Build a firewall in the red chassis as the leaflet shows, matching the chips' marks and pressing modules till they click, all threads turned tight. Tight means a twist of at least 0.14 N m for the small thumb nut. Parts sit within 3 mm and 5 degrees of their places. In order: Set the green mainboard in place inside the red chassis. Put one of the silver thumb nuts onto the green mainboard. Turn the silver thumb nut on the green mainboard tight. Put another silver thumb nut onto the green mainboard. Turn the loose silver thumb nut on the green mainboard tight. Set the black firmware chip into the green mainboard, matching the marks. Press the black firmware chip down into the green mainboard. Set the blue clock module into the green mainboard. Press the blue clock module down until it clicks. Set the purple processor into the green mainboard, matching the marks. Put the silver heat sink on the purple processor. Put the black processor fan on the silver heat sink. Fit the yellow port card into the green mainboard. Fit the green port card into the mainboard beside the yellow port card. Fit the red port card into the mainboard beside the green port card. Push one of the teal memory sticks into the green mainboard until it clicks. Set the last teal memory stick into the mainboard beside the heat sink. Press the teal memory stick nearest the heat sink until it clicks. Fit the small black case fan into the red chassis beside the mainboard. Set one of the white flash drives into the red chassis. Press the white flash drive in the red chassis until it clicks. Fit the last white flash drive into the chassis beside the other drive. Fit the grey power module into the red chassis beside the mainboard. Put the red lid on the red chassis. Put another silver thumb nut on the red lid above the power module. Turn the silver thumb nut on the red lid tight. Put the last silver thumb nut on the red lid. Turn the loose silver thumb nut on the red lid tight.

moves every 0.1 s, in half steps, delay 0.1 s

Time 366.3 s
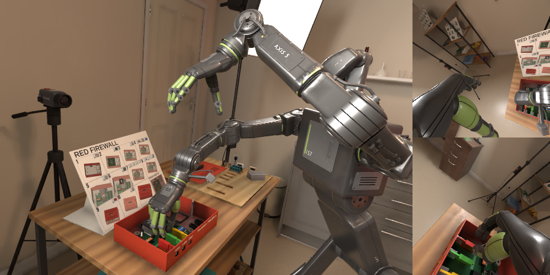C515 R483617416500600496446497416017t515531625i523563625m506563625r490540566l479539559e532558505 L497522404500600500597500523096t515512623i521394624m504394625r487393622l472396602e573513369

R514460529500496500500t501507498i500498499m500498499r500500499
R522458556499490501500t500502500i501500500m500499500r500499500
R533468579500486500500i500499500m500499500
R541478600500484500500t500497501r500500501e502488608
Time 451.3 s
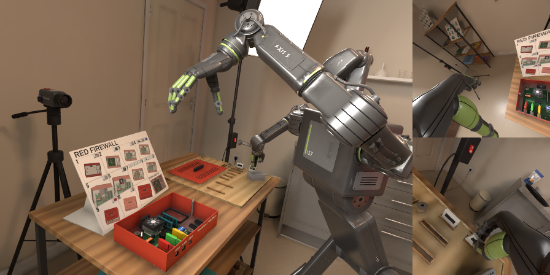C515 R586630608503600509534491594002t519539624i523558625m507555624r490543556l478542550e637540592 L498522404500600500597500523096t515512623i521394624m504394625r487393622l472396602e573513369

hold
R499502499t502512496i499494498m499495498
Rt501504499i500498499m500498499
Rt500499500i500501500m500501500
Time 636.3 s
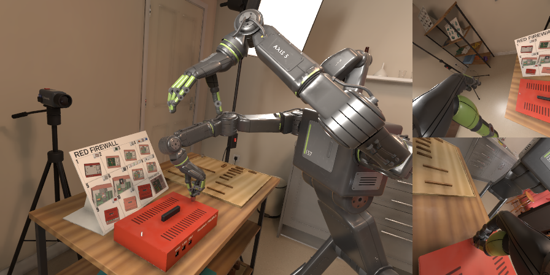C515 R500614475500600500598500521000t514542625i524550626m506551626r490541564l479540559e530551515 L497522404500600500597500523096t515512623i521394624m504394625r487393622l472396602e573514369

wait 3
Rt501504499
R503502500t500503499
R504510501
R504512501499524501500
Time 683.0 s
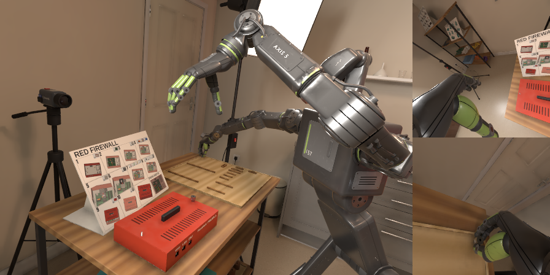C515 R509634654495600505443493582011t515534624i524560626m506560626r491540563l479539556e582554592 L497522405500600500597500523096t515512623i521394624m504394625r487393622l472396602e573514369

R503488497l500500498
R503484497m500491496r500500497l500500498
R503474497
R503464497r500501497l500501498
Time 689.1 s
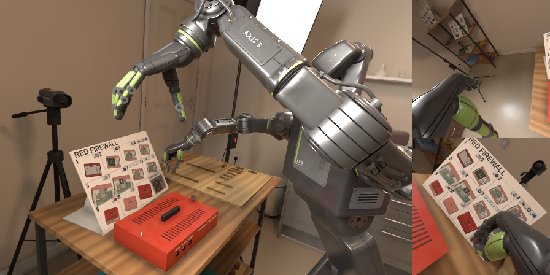C515 R474602495492600498400492499011t516534625i524559626m506560625r490543556l478542551e554561554 L477522372500600500597500523096t515512623i521394624m504394625r487393622l472396602e552514337

R489498376500466500500
R488496377499466501500
R488498377497466500500
R488498377499468501500
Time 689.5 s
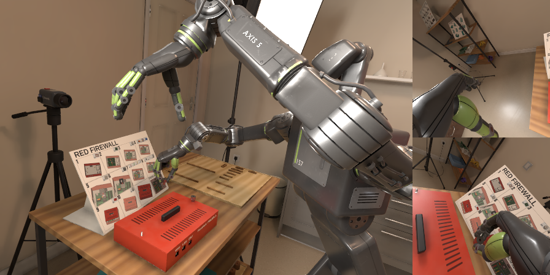C515 R471602468493600495404492474011t516534625i524559626m506560625r490543556l478542551e539573540 L477522372500600500597500523096t515512623i521394624m504394625r487393622l472396602e552514337

R489498376499470501500
R488496377499470501500
R488498377499472501500
R489502379499474501500e452506410
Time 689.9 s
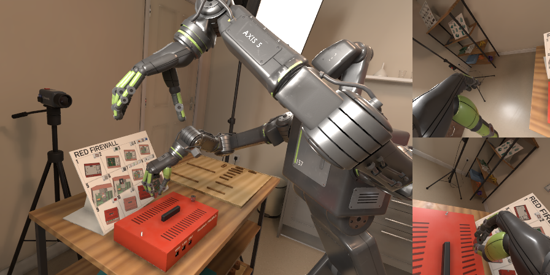C515 R468602441494600494412492453011t516534625i524559626m506560625r490543556l478542551e527579521 L477522372500600500597500523096t515512623i521394624m504394625r487393622l472396602e552514337

R489508384499474501500
R492520403499478501500t502521492m500492497
R495532422497484500500
R497540453
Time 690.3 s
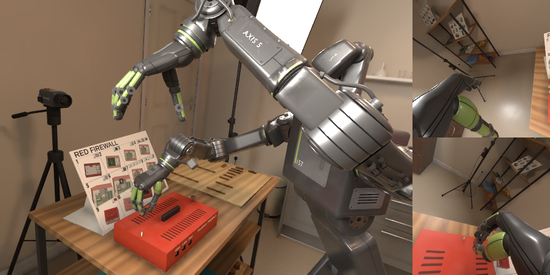C515 R466607419495600492421492439011t516534625i524560626m506560625r490543556l478542551e521580504 L477522372500600500597500523096t515512623i521394624m504394625r487393622l472396602e552514337

R501540482499498501500
R501526499
hold
R501498501500500500500
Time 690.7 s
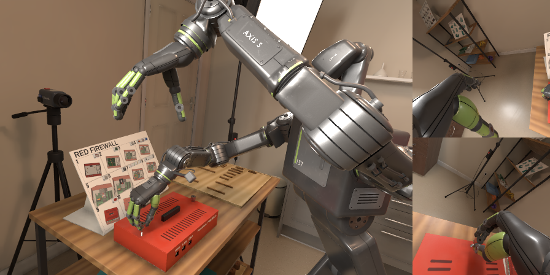C515 R465613417495600492422491438011t516534624i524560626m506560626r490543556l478542551e522583502 L477522372500600500597500523096t515512623i521394624m504394625r487393622l472396602e552514337

hold
R501498501
R500502503
R500506503501500499500
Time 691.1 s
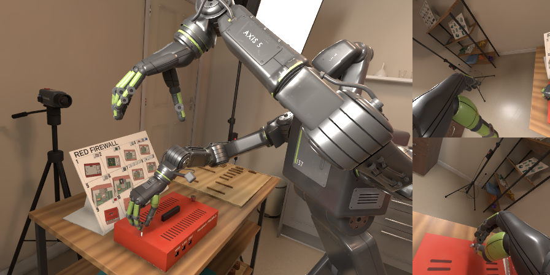C515 R465613417495600492422491438011t516534624i524560626m506560626r490543556l478542551e522583502 L477522372500600500597500523096t515512623i521394624m504394625r487393622l472396602e552514337

R501506501
R503504500
hold
hold
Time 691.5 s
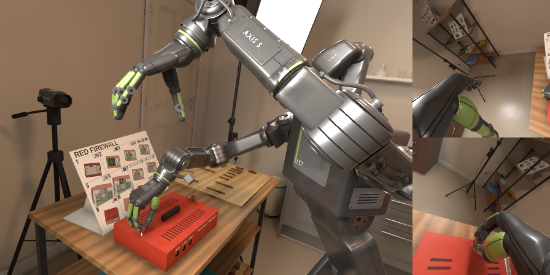C515 R465615417496600493422492438011t516534624i524560626m506560626r490543556l478542551e522583502 L477522372500600500597500523096t515512623i521394624m504394625r487393622l472396602e552514337

hold
hold
R501498501
R503498503
hold
hold
R501498501
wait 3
R501498499
R501500499
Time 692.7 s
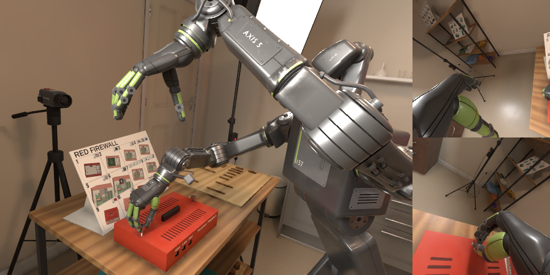C515 R465615417496600493422492438011t516534624i524560626m506560626r490543556l478542551e522583502 L477522372500600500597500523096t515512623i521394624m504394625r487393622l472396602e552514337

R503502500
R503504500
R501504501
R503504500
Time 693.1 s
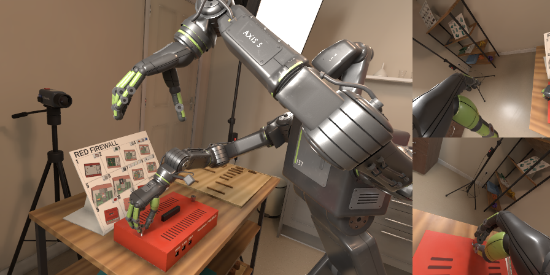C515 R465616417496600493422492438011t516534624i524560626m506560626r490543556l478542551e523584502 L477522372500600500597500523096t515512623i521394624m504394625r487393622l472396602e552514337

R501502501499500501500
R501500501
hold
hold
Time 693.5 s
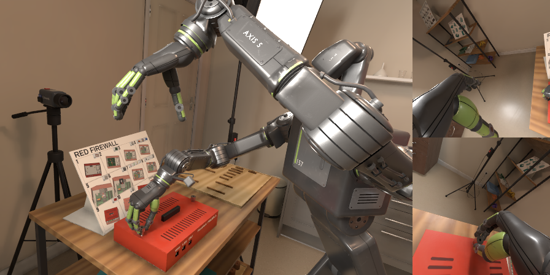C515 R465617417495600492422491438011t516534624i524560626m506560626r490543556l478542551e523584502 L477522372500600500597500523096t515512623i521394624m504394625r487393622l472396602e552514337

R503502500
R503506500500506500500
R503504500501538499500
R503502500501572499500
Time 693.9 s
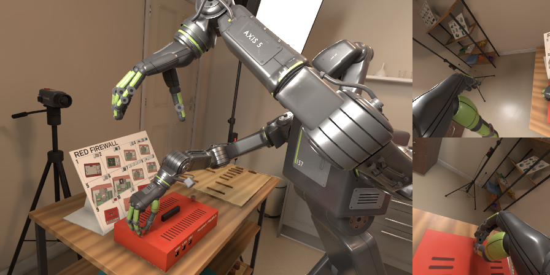C515 R465617417495600492419492442011t515534624i524560626m507560626r490543556l478542551e524586500 L477522372500600500597500523096t515512623i521394624m504394625r487393622l472396602e552514337

R503502500500590500500
R503502500500596500500e502516418
R501502499501596501500
R501502499503594500500
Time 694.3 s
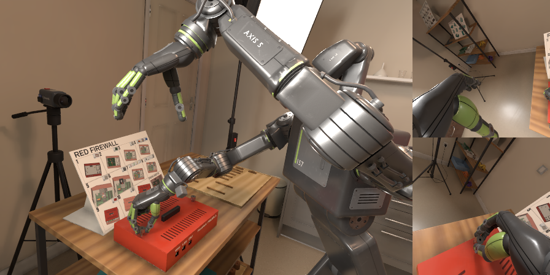C515 R465618417492600496400492504011t515534624i524559626m507560626r490543556l478542551e525590484 L477522372500600500597500523096t515512623i521394624m504394625r487393622l472396602e552514337

R501502501501594499500
R501502501503588500500
R504500501503556500500
R503500503501522501500
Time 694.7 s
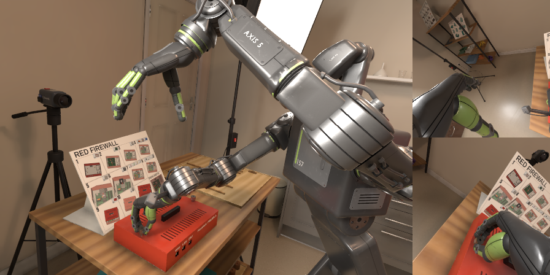C515 R465618416492600502422492563011t514534624i524559626m507560626r490543556l478542551e526587465 L477522371500600500597500523096t515512623i521394624m504394625r487393622l472396602e552514337

Rt504520493i497487495m499490496
hold
Rt503515495i498491497m500493497
R500500503501500496500t500505499i499497499m500498499
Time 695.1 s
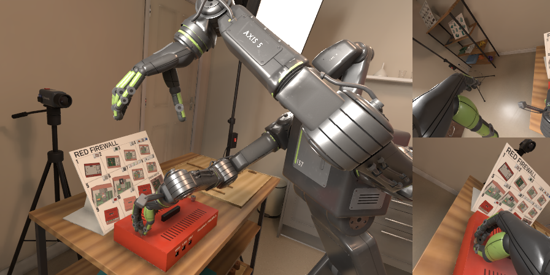C515 R465618416492600503425492566011t515534624i524559626m506560625r490543556l478542551e526587464 L477522371500600500597500523096t515512623i521394624m504394625r487393622l472396602e552514337

R497498503503498494500t499499500i500501500m501502500
R500492503501498496500t499497500i500503500m500504500
R500484503t500496499i500505500m500505500
R501476501495498493500m500504500e487484502
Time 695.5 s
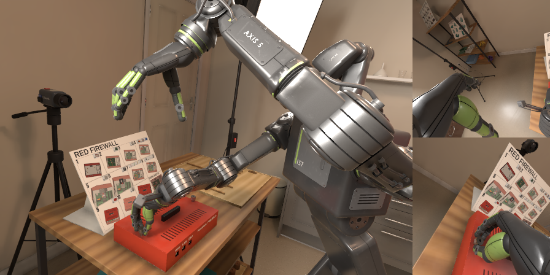C515 R465617416495600504424494565017t514530625i524561626m507562626r490543556l478542551e525586464 L477522371500600500597500523096t515512623i521394624m504394625r487393622l472396602e552514337

R506472500491498489500m500502500
R506480500t500500501i500502500r500499502l500499501
R503492500497500497500t500501501i500501500m500499500r500498506l501498505
Ri499500500r500498504l500498504
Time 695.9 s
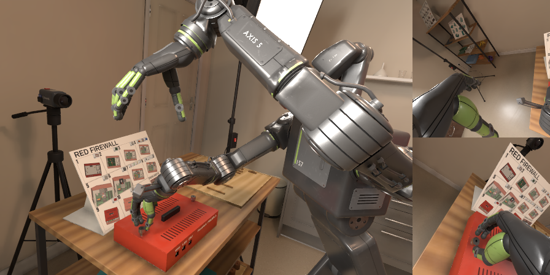C515 R466613416500600500424500565022t515528624i524565626m506565626r490543557l478542551e524584464 L477522372500600500597500523096t515512623i521394624m504394625r487393622l472396602e552514337

Rt500501500r500497505l501498504
Rr500498504l500499504
Rl501499504
R502498504r500500502l500500503
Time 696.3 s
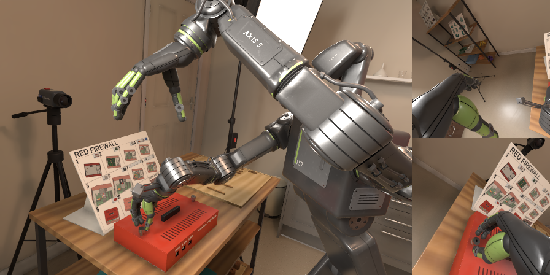C515 R466613416500600499424501565020t515529625i523565626m506564626r490539563l478539557e524584464 L477522371500600500597500523096t515512623i521394624m504394625r487393622l472396602e552514337

Rr500500502 L503498503
Rr500501501
Rr500501501
Rr500501501
hold
R503500503500478500500t500506500i500493500m500494500l501500500
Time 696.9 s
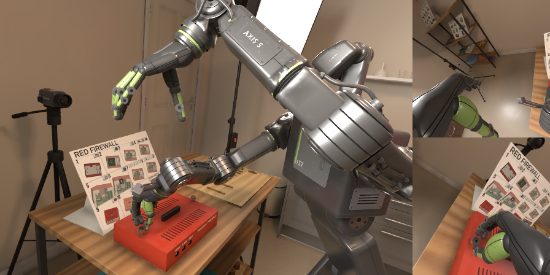C515 R466613416500600499424501565020t515529625i523565626m506564626r490540566l478539559e524584464 L477522371500600500597500523096t515512623i521394624m504394625r487393622l472396602e552514337

R502502504500436500500
R500502506500406500500t500506500i500493500m500494500
R503500506500398500500t500506499i500493499m500494499e493510599
R503498506499396501500t500506500i500493500m500494500
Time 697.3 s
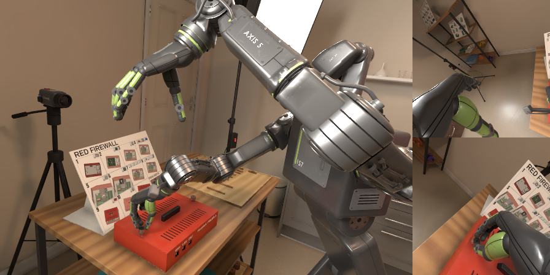C515 R466614416501600500402501520008t515535625i523558626m506558626r490540566l479539559e523587481 L477522371500600500597500523096t515512623i521394624m504394625r487393622l472396602e552514337

R502496504497396500500t500505500i500496500m500495500
R503496503499396499500t500504500i500499499m500495500
R501498501499396499500t500502499i499494498m500499499
R500498503497398500500t501506497i499491497m500498498r500500498l500500499
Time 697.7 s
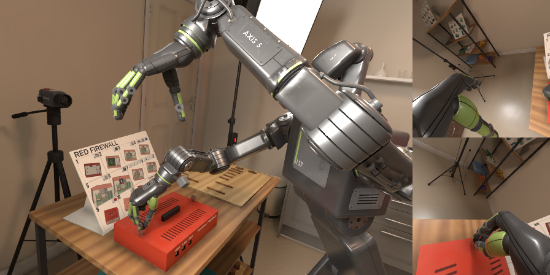C515 R466614417501600501416501446000t515541625i524557627m507552626r490540566l479539559e522584496 L477522372500600500597500523096t515512623i521394624m504394625r487393622l472396602e552514337

R499496504497402500500t501510496i498489497m499497498r500500497l500500497
R497496506499406499500m499496498l501500497e477460492
R497496503499406499500t500501500i498494498m500499500r500500497
R497496503499408501500t500499500i498495498r500500497l501501498
